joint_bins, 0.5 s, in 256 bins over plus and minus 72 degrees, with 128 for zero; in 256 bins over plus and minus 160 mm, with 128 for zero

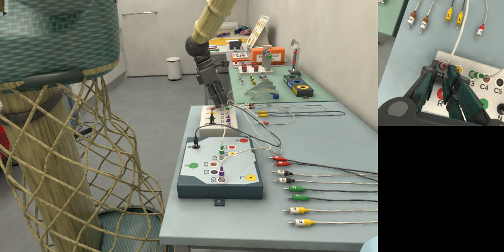R joints 102 5 40 122 -127 -59 146, 532 28 69, 34 -8 -94, -24 -97 0, 19. Torso joints 822. Base. Camera 290 -896 424, 10 90 -43, 99 -15 -7

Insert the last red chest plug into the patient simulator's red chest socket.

141 135 134 131 157 141 107 44 128 128 128 128
